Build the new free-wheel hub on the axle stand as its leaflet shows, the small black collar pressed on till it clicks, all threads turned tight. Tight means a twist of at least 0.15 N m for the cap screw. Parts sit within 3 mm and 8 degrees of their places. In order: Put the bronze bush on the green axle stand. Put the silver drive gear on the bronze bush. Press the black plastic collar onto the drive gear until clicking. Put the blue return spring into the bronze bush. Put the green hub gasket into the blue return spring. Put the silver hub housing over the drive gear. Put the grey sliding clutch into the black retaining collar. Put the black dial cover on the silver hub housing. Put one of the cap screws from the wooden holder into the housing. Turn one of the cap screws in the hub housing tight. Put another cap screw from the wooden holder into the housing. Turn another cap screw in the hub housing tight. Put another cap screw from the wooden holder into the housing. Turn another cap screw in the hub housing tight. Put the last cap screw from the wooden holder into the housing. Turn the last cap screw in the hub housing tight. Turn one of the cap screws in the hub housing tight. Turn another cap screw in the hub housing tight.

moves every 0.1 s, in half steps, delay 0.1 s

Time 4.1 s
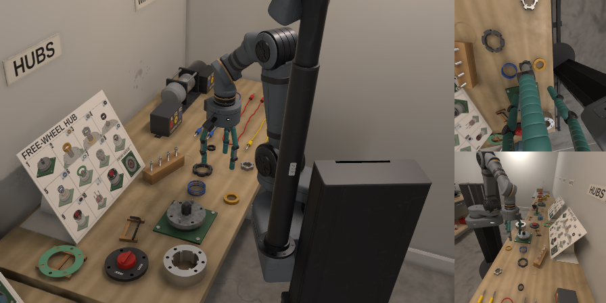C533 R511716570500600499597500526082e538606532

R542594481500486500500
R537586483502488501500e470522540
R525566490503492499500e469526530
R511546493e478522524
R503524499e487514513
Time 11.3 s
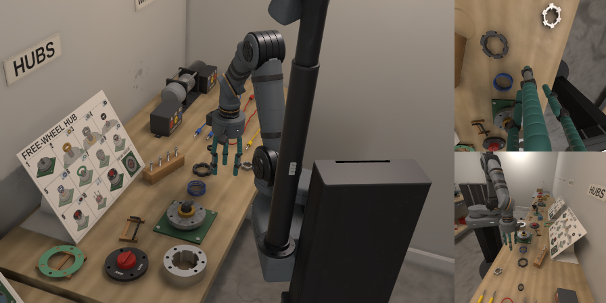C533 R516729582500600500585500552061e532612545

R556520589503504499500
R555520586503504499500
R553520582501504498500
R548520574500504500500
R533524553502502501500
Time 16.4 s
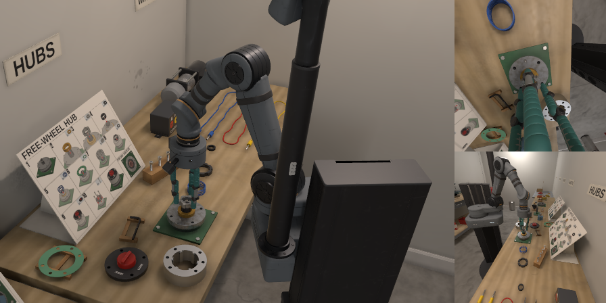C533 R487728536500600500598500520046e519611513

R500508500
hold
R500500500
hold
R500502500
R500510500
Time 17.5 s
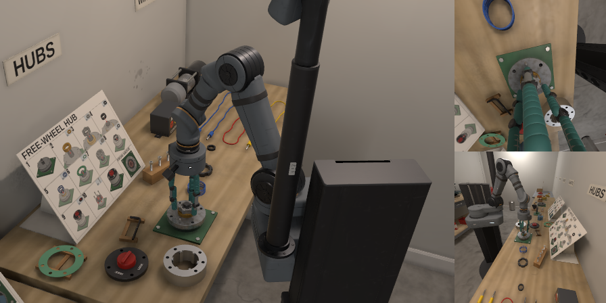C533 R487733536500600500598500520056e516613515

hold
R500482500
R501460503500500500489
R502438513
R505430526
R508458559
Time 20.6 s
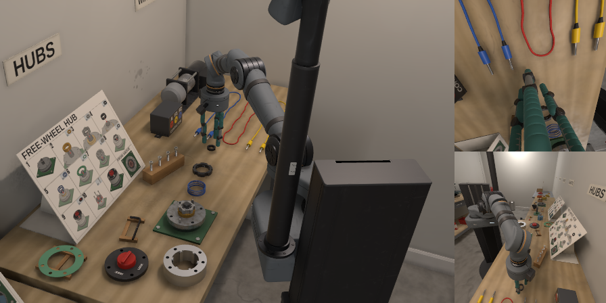C533 R502740641500600500598500520045e527649590

R496530495
R497526498500500500478
R500516500
R502506501
hold
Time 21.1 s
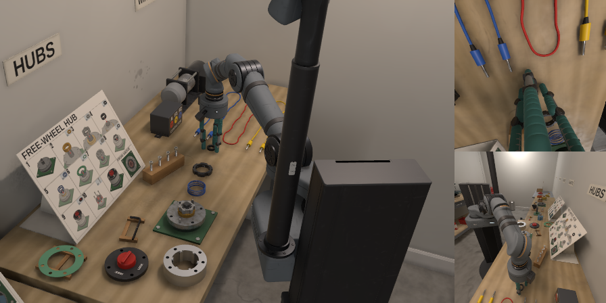C533 R502746640500600499598500520041e526652591

R500500500
hold
hold
hold
R500500500500500500490
hold
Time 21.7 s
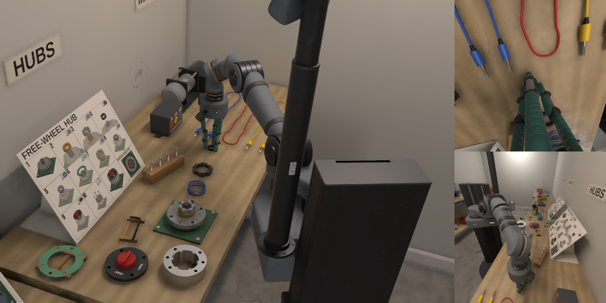C533 R502747640500600500598500520030e526652591

hold
R499480497
R499460490
R495450462
R491454431
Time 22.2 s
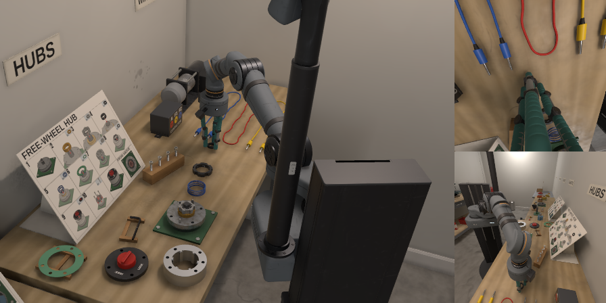C533 R502742640500600500598500520030e526649589

R484466405
R484478393e481440417
R483484391e480450415
R485484392
R483484391
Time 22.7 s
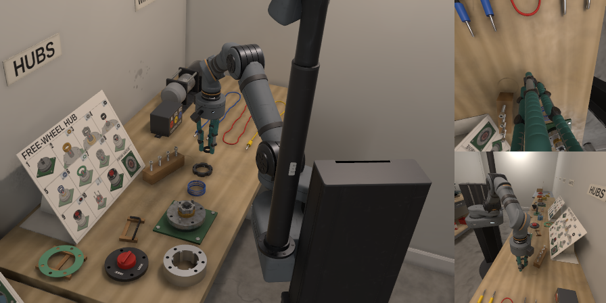C533 R498734616499600500598501520030e522631570

R483486391
R485486392
R485486392
R485484392
R485484392
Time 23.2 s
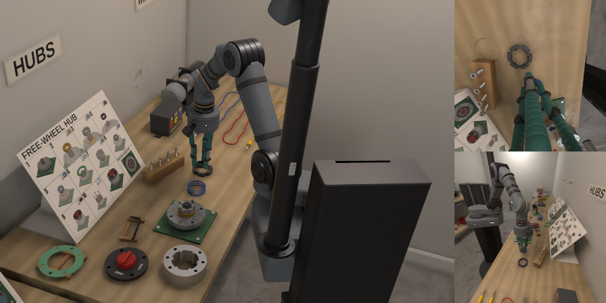C533 R494730587500600500598500520030e520620548

R485486392
R483486391
R482484392
R484484393
R485488399
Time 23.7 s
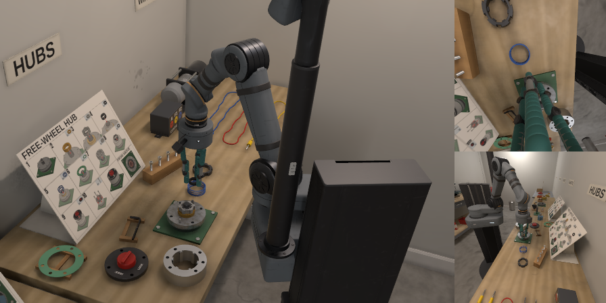C533 R490726557500600500598500520030e520612526

R485492406
R488504432
R494516461
R498514485
hold
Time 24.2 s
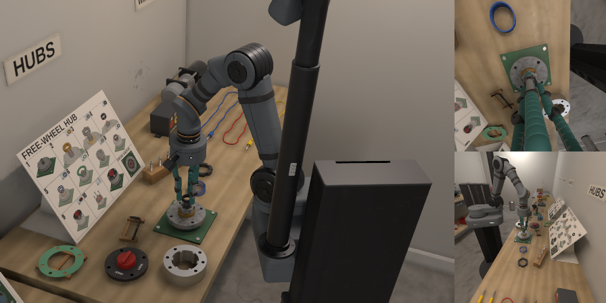C533 R487725536500600500598500520030e521610512

hold
hold
R499508502
R498514503
R498516503
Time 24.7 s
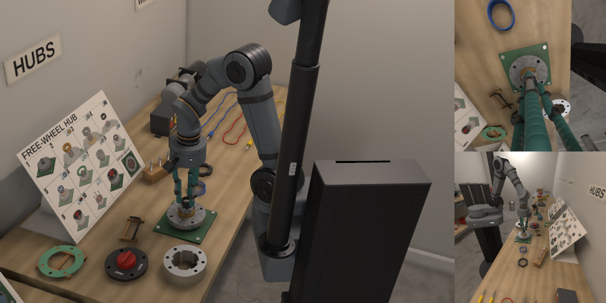C533 R487727536500600499598500520030e520610513

R499514502
hold
R500504500
hold
hold
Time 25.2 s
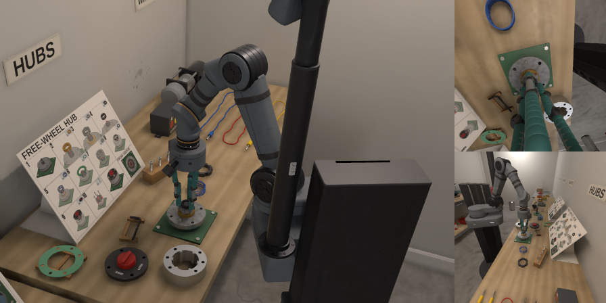C533 R486730536500600499598500520030e518611514

R500506500
R500510500
R500516500
R500520500
hold
hold
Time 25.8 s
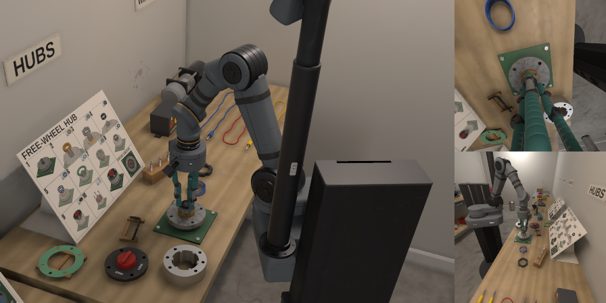C533 R486730536500600500598500520030e518612514

R500508500
R500500500
R500498500
hold
hold
R500496500500500500510
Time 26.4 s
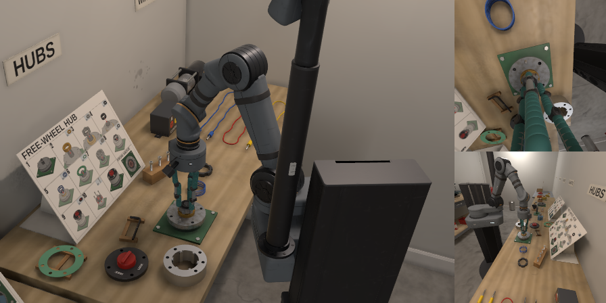C533 R486730536500600499598500520030e518612514

hold
hold
hold
R500502500
hold
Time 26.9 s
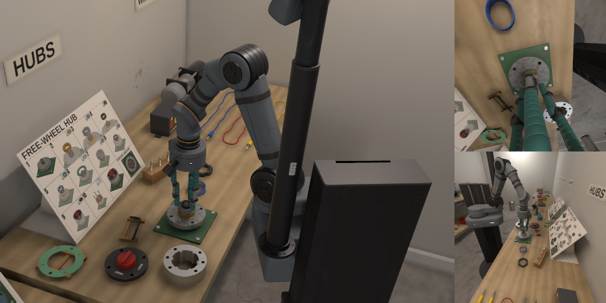C533 R486729536500600500598500520040e518611514

R501490503
R501470506
R505462529500498500535e520492498
R511472566
R515488594500496500500
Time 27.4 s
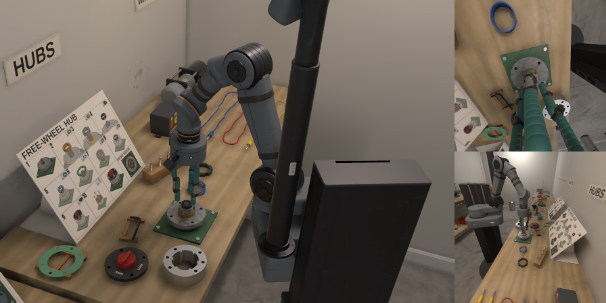C533 R487724539500600500598500520041e521610513

R516502611500494500500
R515512613500494500500
R517514609500494500500
R514526591
R511548566503498499500
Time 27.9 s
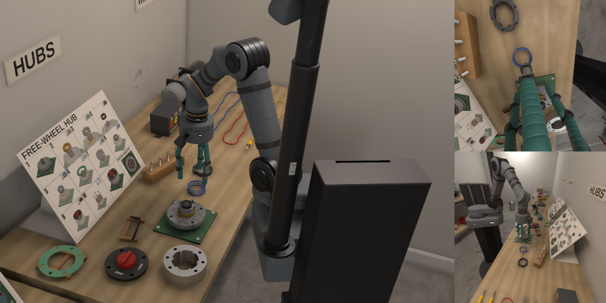C533 R491725567500600499597500525075e521613532

R505558534503498499500
R500552512
R500534500
R501514498
hold
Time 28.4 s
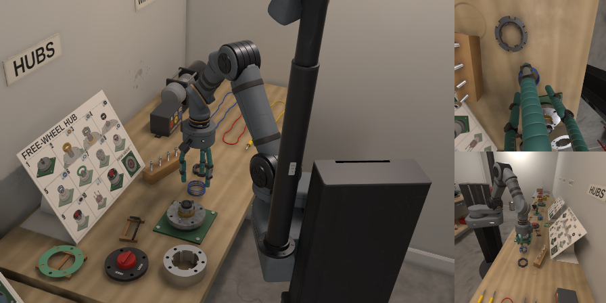C533 R493737576501600499596499527075e517620544

hold
R498516499
R497532498
R497536498
R498530499500500500481
